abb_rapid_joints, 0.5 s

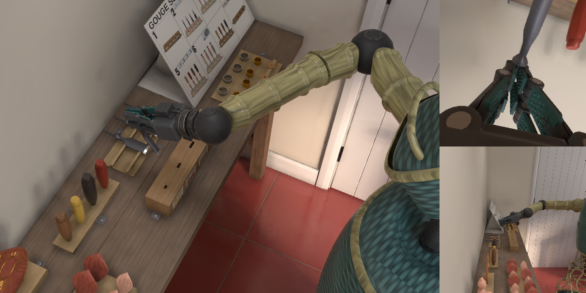R joints 76 33 95 119 16 66 -104, 789 81 218, 85 35 -39, -38 92 1, 5. Torso joints 627. Base. Camera -61 630 1497, 41 -41 -81, -68 -74 3
MoveAbsJ [76.2,33.1,95.1,118.7,15.7,66.0,-104.4], vmax, fine, tool0;
g_MoveTo 4.6;
Set_torso [626.5];
Set_base [0.0,0.0,0.0];

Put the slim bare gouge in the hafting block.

MoveAbsJ [66.2,39.1,94.7,128.7,-18.2,66.1,-93.6], vmax, fine, tool0;
g_MoveTo 0.0;
